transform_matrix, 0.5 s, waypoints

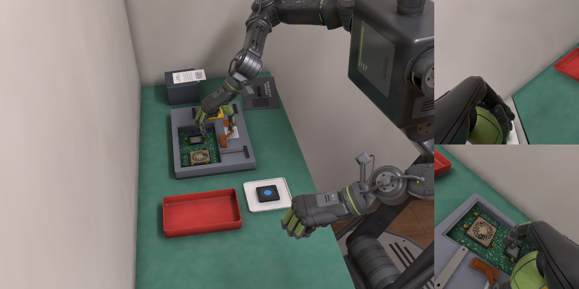R 471 -223 874, 1 0 -100, 99 -14 1, 65, tips 14 7 124, 23 86 125, 7 86 125, -10 41 65, -22 39 59. L 447 340 977, 40 -12 -91, -88 25 -42, 0, tips 22 -44 81, 17 -48 125, 6 -44 74, -10 -40 66, -22 -39 60. Base. Camera 727 1036 1769, -16 -79 -60, -96 25 -8
right matrix: 0.136 0.991 0.013 0.471 0.991 -0.136 0.001 -0.223 0.003 0.012 -1.000 0.874; gripper: 0.065; thumb: 0.014 0.007 0.124; index: 0.023 0.086 0.125; middle: 0.007 0.086 0.125; ring: -0.010 0.041 0.065; little: -0.022 0.039 0.059
left matrix: -0.275 -0.875 0.398 0.447 -0.962 0.246 -0.122 0.340 0.009 -0.416 -0.909 0.977; gripper: 0.000; thumb: 0.022 -0.044 0.081; index: 0.017 -0.048 0.125; middle: 0.006 -0.044 0.074; ring: -0.010 -0.040 0.066; little: -0.022 -0.039 0.060
base: 0.000 0.000 0.000

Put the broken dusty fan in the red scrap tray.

right matrix: 0.144 0.989 0.021 0.538 0.990 -0.144 0.001 -0.179 0.003 0.020 -1.000 0.862; thumb: 0.015 0.006 0.125; middle: 0.007 0.087 0.125; little: -0.021 0.039 0.060
left matrix: -0.275 -0.875 0.398 0.448 -0.961 0.245 -0.124 0.341 0.011 -0.416 -0.909 0.977; thumb: 0.022 -0.045 0.080; little: -0.022 -0.038 0.060
